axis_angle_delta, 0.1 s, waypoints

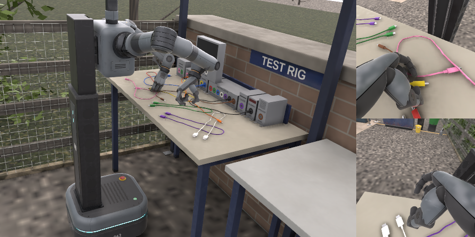R 279 -439 991, 4 -47 -88, -97 18 -14, 18, tips 17 22 108, 26 70 109, 6 44 75, -13 40 67. L 373 186 844, -28 37 -89, 45 86 22, 12, tips 17 -26 108, 26 -65 108, 6 -44 75, -13 -40 67. Base. Camera -473 -1673 1568, 45 79 -41, 88 -47 7

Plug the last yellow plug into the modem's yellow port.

right position: 0.1 0.0 0.1; rotation: 0.57 0.00 0.82 0.3; gripper: 1.8; thumb: 0.0 0.0 0.1; index: 0.0 0.0 0.1; middle: 0.0 0.0 0.0; ring: 0.0 0.0 0.0
left position: 0.1 0.0 0.0; rotation: 0.60 -0.73 0.31 0.5; gripper: 1.2; thumb: 0.0 0.0 0.0; index: 0.0 -0.2 0.2; middle: 0.0 0.1 0.0; ring: 0.0 0.0 0.1
base: 0.0 0.0 0.0
